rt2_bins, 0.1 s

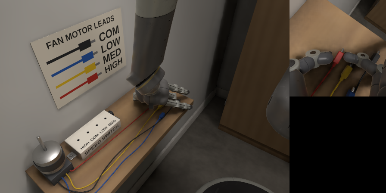R 521 50 855, 26 -51 -82, -83 -56 8, 20, tips 0 -22 154, 30 116 165, 0 22 160, -30 125 157. Camera 146 535 1399, 51 -57 -65, -76 -65 -3

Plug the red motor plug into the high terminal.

0 128 128 128 128 128 128 229 128 130 127 128 128 128 128 127 128 128 128 128
